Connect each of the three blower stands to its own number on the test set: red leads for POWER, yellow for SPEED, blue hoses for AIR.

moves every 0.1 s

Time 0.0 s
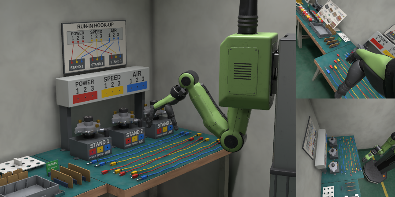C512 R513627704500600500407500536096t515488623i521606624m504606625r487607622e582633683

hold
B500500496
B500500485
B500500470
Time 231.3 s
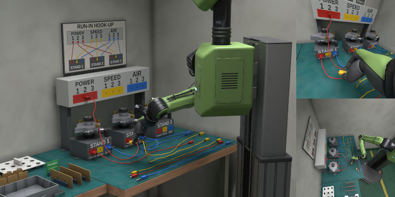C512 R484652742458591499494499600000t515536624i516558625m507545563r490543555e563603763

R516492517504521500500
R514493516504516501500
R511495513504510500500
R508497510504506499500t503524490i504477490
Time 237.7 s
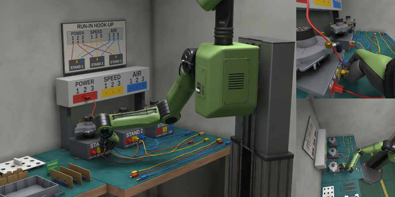C512 R446671765457584533568506573000t508541622i515561626m507545563r490543555e520621739

R497501504501499500500
R499501503
R499502502
R499501501
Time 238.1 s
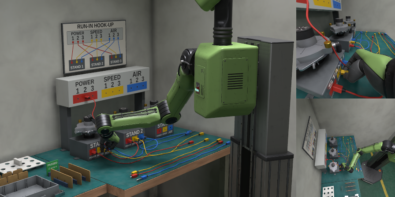C512 R447671765457584534568505573000t510540623i516561626m507545563r490543555e521621740

hold
R498501502500499500500
hold
Rt509535481i508460477
Rt508525488i506469485m500500502r500499502
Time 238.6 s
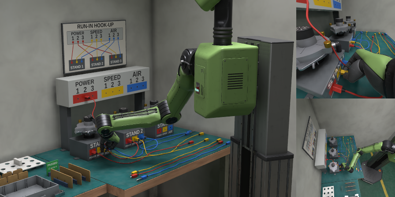C512 R447671765457584533567505574000t510540623i516560626m507545563r490543556e521621740

Rt506506497i502487495m500497505r500499505
R500501501t505492501i500502499m499499507r500499507
R502501499t506491502i500504500m499499509r500500507
R503501498t505492501i499505500r500499505
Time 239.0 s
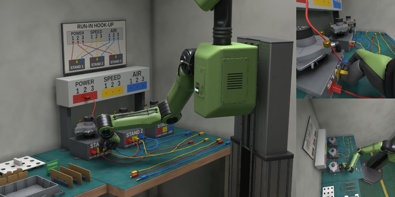C512 R447671765457584533567505574007t515531624i516563625m506543572r490542564e522621740

R504500497t502496501r500499503
R503500497t500499500i499500500r500499502
Rt499501500
Ri500499500
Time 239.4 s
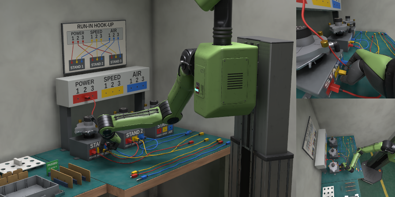C512 R448671764457584533567505574009t515529624i515564625m506543574r490540566e523621740

hold
Rt500504500i501496500
Rt500505500i501495500
Rt500505500i500495500
Rt500505500i500495500
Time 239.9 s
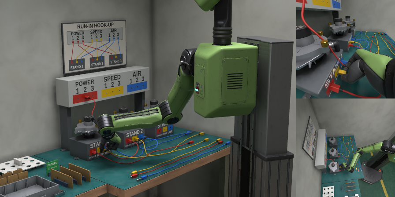C512 R448671764457584533567505574003t515533624i516560626m506543574r490540566e523621740

Rt500501500i500498500
Rt501512496i502487496m500500499r500500498
Rt502524491i504476490m500500497r500500497
Rt503530487i506471486r500500497
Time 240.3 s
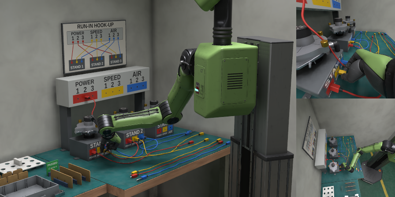C512 R448671764457584533567505574000t515536624i517558626m506543573r490540564e523621740

Rm500500497r500500497
Rm500500497r500500497
R500500501m500500497r500500497
R499500501i506471486m500500497r500500497
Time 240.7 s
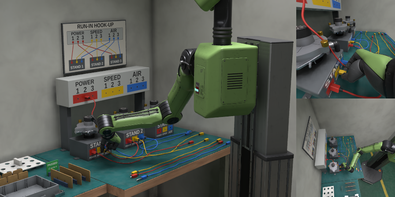C512 R448671764457584533567505574000t515537624i516558626m506544569r490541561e523621740

R499500501
R499500501m500500497r500501497
hold
Rm500500497
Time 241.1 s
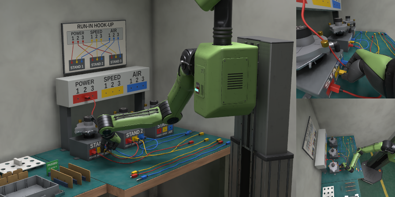C512 R448671764457584533567505574000t514537624i516558626m506544566r490541557e523621740

Rr500501499
Rt505532484i507467482m500501498
R496500502500501501500t506537480i508462478r500501499
R493500504500502502500t506538479i508461477m500501499
R492500505
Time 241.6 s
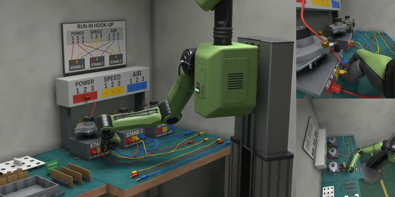C512 R448671765457584534569506573000t512538624i516559626m506545563r490543556e522621740

R491500505i509460476
R490500506500499501500
R490501507
R490500507
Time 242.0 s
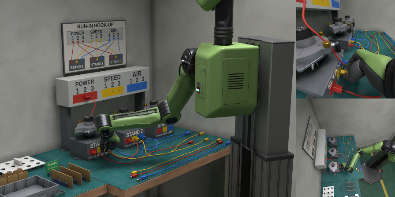C512 R447671765457584534569506572000t509540623i515560626m506545563r490543556e521621739

R490500506
R490501506500499502500
R490502506
hold
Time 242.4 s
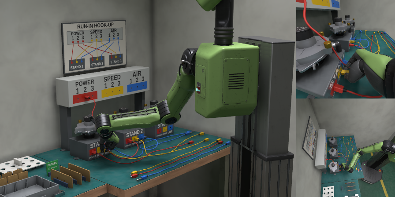C512 R446671765456583534569507572000t507541622i515561626m506545563r490543556e520621739

R491501506
R494501506
R497501504
R499502503500499500500
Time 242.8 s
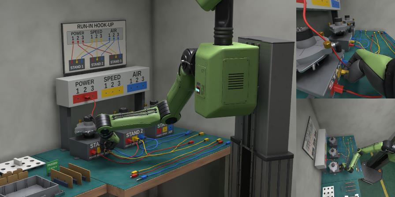C512 R446671765456583534569507572000t508541622i515561626m506545563r490543556e521621739

R499502502
R499502502500499500500
hold
hold
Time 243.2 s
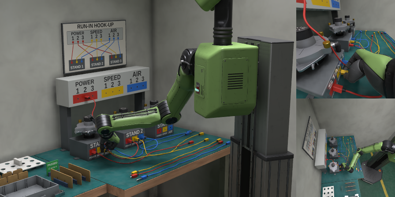C512 R447671765456583534569506572000t509540622i515561626m506545563r490543556e521621740

R499501502500498500500t510531484i508461479m500500501r500500501
Rt508516494i504476490m500500503r500499504
R502502500t506497501i501496498m500497507r500499505
R505502497500499500500t505491502i497504499m500497509r500497507
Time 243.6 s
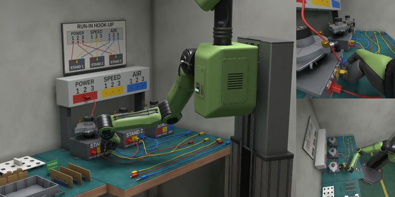C512 R448671765456583534568506573000t512537623i521559626m506544567r490542559e522621740

R507501495t504491501i494505499m500499507r500498507
R509501492t503493501i497505500m500501504
R506500494t500497500i498502500
Rt499500500i499500500
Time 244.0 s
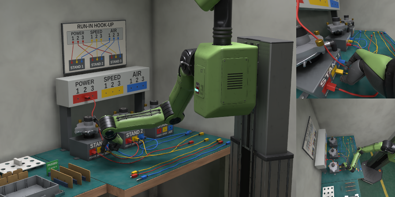C512 R450672762456583533567506574010t516529625i515564625m506543574r490540566e525621741

Rt499501500i500499500
hold
Rt500505500i501496500
Rt500506500i501495500
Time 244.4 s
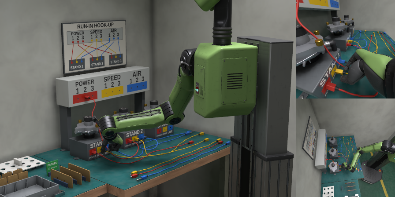C512 R450672762456583533567506574008t515530625i515563625m506543574r490540566e525621741

Rt500506500i501495500
Rt500505500i500495500
Rt500505500i500495500
R499500500t500502500i500498500
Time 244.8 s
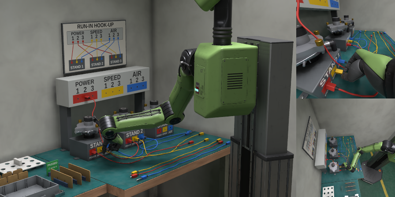C512 R450672762456583533567506574000t515536625i516558626m506543574r490540566e525621741

R498499501t501511496i502489496m500500499r500501499
R496499503t502518494i503483494m500500497r500500497
R495499505t501513496i502487496
R493499506t502513496i502487496m500500497r500500497
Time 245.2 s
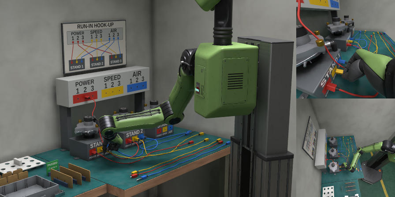C512 R450672763456584534568506573000t513539624i516557626m506543571r490540564e524621740

R491499507t503514495i503485494m500500497r500500497
R490499508t504515495i503483494m500500497r500500497
R489499508t505516494i503482493m500500497r500501498
Rt506517494i503480493
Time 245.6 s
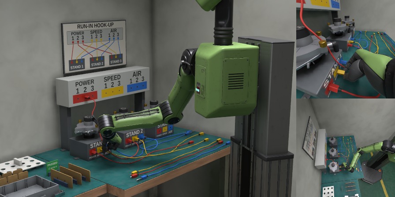C512 R448671764457584534568506573000t507539624i516558626m506544568r490540560e523621740

R493500506t509518494i504479492r500501499
Rt510519493i504478491
R494500505t510520493i504477490
R497501503t510521492i501476489m500501499r500501499
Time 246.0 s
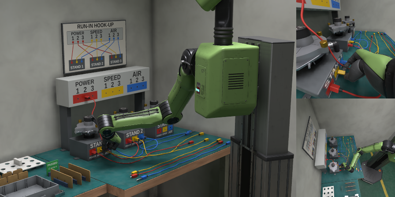C512 R448671764457584534568506573000t506539623i520557626m506544567r490541559e523621740

R500501500t511522492i501475489
R501501499t510523491i501475488
R502501498t510525490i503474488m500500499r500500499
R503501498t510526489i504473487
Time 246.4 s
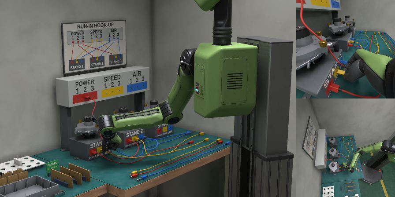C512 R449671764456583534568506574000t508539624i517557626m506545566r490542558e524621741

Rt510527488i504472486m500500499
Rt510528488i505471486m500500499
Rt510529487i505470485m500500499r500501499
Ri504470485m500500499
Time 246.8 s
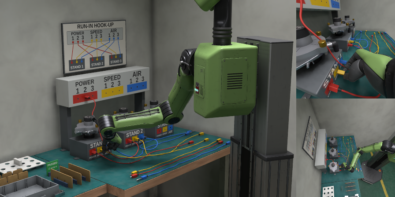C512 R449671764456583534567506574000t508539624i517557626m506545565r490543557e524621741

Rt509521492i503478490m500500501r500499501
Rt508505498i501494497m500500502r500498506
Rt507493500i498505499m500499509r500498507
Rt506492500i496507499r500499507
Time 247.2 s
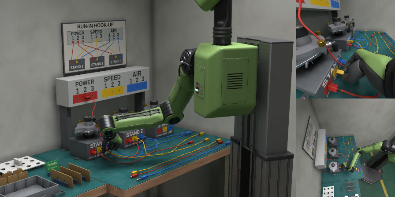C512 R449672763456583534567506574002t512535624i517559625m507543570r490541563e524621741

Rt506492501i497508500
Ri498504500m500500502
Rt500499500
R500499499i500499500
R501499499t499501500
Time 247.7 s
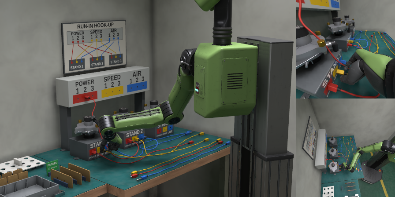C512 R449672763456583534567506574010t516529624i515564625m507543574r490540566e524621741

R502500498
R503501498
R503501498
hold
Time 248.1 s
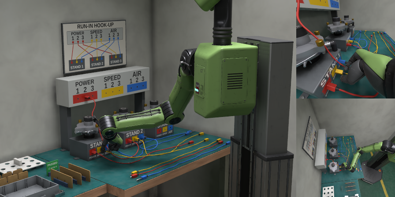C512 R450672763456583534567506574009t515530625i515564625m507543574r490540566e525621741

R500500499
R500500499
hold
Rt499505500i500497500
Ri501496500
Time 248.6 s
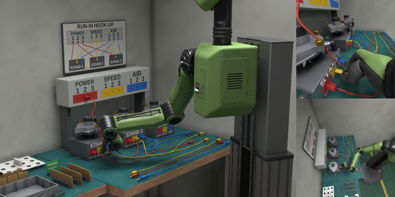C512 R450672762456583533567506574006t515532625i515562625m507543574r490540566e525621741

Rt500505500i501496500
Rt500505500i500496500
Rt500505500i500496500
Rt500505500i500496500
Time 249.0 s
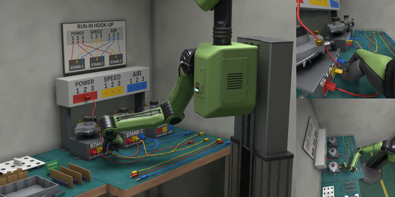C512 R450672762456583533567506574000t515537625i516558626m507543574r490540566e525621741

Rt500501499i500495500
Rt501509497i501493498
Rt502521492i503481492m500500497r500500497
Rt504531486i506472485
